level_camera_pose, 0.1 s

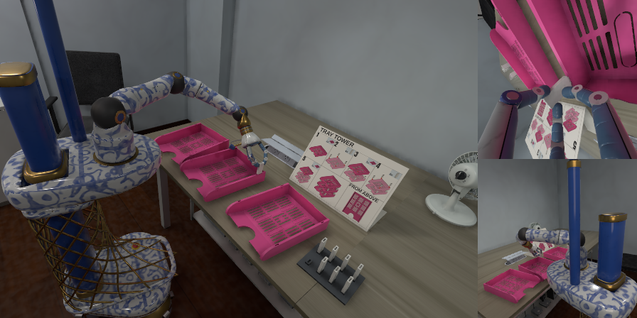R 160 713 1031, 41 70 -59, 49 38 79, 25, tips 0 -21 146, 15 9 145, -19 11 147. Base. Camera 822, 5 56 83, 100 -10 0
R540678508541570441549538579025t500500500i500500500m500500500 B500500500

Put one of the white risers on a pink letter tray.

R540679508541570441548538579009t500503499m504495498
